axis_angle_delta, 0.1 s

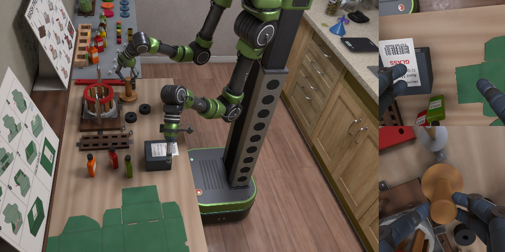R 557 -102 127, 0 -1 -100, -96 26 0, 25, tips 0 -22 145, 12 21 146, -12 20 147. L 407 435 176, 0 0 -100, 18 98 0, 90, tips 0 54 146, 12 -53 147, -12 -52 146. Base. Camera 555 1306 1170, -17 -70 -69, -98 16 9

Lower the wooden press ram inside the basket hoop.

right position: 0.0 0.0 0.1; rotation: 0.25 -0.96 -0.09 0.1; gripper: 1.0; thumb: 0.0 1.5 -0.5; index: 0.0 -1.2 -0.4; middle: 0.0 -1.3 -0.4
left position: 0.0 0.0 0.0; gripper: 9.0; thumb: 0.0 0.0 0.0; index: 0.0 0.0 0.0; middle: 0.0 -0.1 0.0
base: 0.0 0.0 0.0
